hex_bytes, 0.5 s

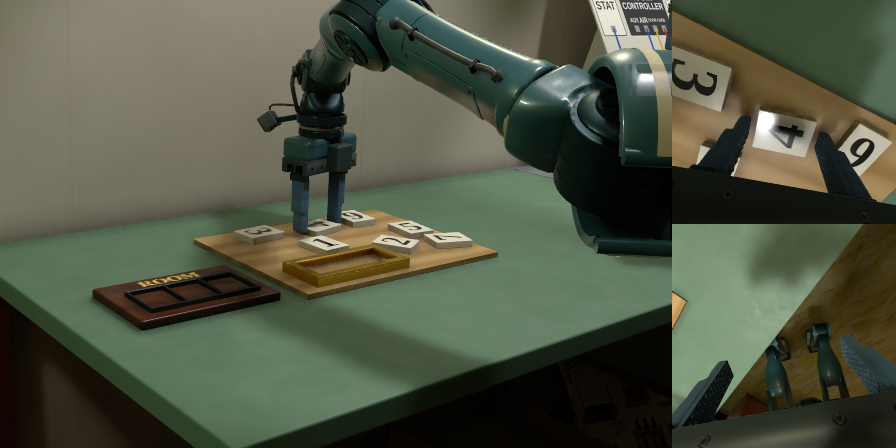R 480 105 1183, 0 100 0, 100 0 -1, 110. L -9 358 1317, 0 100 -1, 61 0 79, 66. Base. Camera 385, 1 27 96, 100 -5 0

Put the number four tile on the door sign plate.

8008008008008008000007FF7FF8078008008009AD800800800
